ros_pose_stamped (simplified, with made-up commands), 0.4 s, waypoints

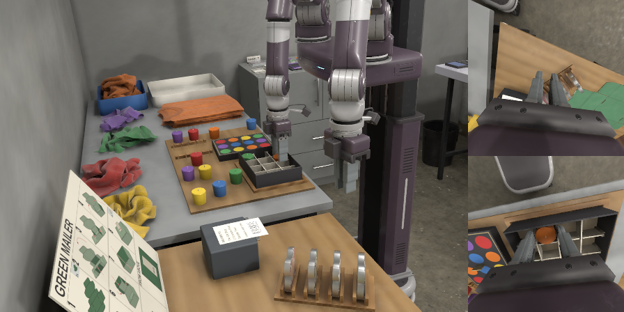R 310 109 56, -1 0 -100, 1 100 0, 46. L 314 543 159, 0 1 -100, -20 98 1, 16. Base. Camera 746 1337 634, -21 -89 -40, -96 26 -8
right_pose: {position: {x: 0.3102, y: 0.1092, z: 0.0564}, orientation: {x: -0.003, y: -1.000, z: 0.002, w: 0.003}}
right_gripper: {position: 0.0458}
left_pose: {position: {x: 0.3144, y: 0.5429, z: 0.1586}, orientation: {x: 0.099, y: -0.995, z: -0.004, w: 0.002}}
left_gripper: {position: 0.0164}
base: {forward: 0.0000, left: 0.0000, turn_left: 0.000}

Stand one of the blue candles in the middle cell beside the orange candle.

right_pose: {position: {x: 0.3104, y: 0.1083, z: 0.0616}, orientation: {x: -0.003, y: -1.000, z: 0.001, w: 0.002}}
left_pose: {position: {x: 0.3143, y: 0.5429, z: 0.1586}, orientation: {x: 0.099, y: -0.995, z: -0.004, w: 0.002}}
